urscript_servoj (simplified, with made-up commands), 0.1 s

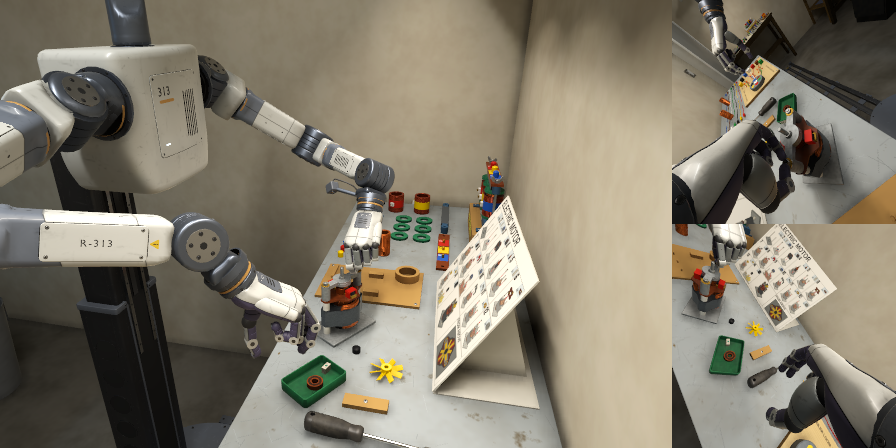R joints 40 81 -63 123 60 -41 19, 441 -306 194, -2 -2 -100, 87 50 -3, 54, tips 15 12 124, 24 82 126, 6 81 126, -10 40 66, -21 39 59. L joints 47 34 -63 93 83 -65 -55, 494 62 133, 7 0 -100, 13 99 0, 0, tips 18 -35 105, 19 -56 108, 7 -44 64, -10 -41 57, -21 -41 52. Torso joints 905. Base. Camera 668 -846 644, -22 89 -39, 97 24 -1
right: servoj([0.7054, 1.4222, -1.0990, 2.1512, 1.0509, -0.7234, 0.3268])
right: rq_move(111)
right: set_thumb([0.015, 0.012, 0.124])
right: set_index([0.024, 0.082, 0.126])
right: set_middle([0.006, 0.081, 0.126])
right: set_ring([-0.010, 0.040, 0.066])
right: set_little([-0.021, 0.039, 0.059])
left: servoj([0.8281, 0.5917, -1.1072, 1.6161, 1.4400, -1.1264, -0.9530])
left: rq_move(255)
left: set_thumb([0.018, -0.035, 0.105])
left: set_index([0.019, -0.056, 0.108])
left: set_middle([0.007, -0.044, 0.064])
left: set_ring([-0.010, -0.041, 0.057])
left: set_little([-0.021, -0.041, 0.052])
set_torso([0.905])
set_base([0.000, 0.000, 0.0000])

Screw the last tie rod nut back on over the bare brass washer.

right: servoj([0.7055, 1.4232, -1.0989, 2.1522, 1.0515, -0.7226, 0.3271])
right: set_thumb([0.015, 0.013, 0.124])
right: set_middle([0.006, 0.082, 0.126])
left: servoj([0.7251, 0.6320, -1.0520, 1.7696, 1.1217, -1.0208, -0.4456])
left: rq_move(251)
left: set_thumb([0.018, -0.033, 0.105])
left: set_index([0.018, -0.059, 0.108])
left: set_middle([0.007, -0.043, 0.065])
left: set_ring([-0.010, -0.041, 0.058])
left: set_little([-0.020, -0.041, 0.053])
set_base([0.000, 0.000, 0.0002])
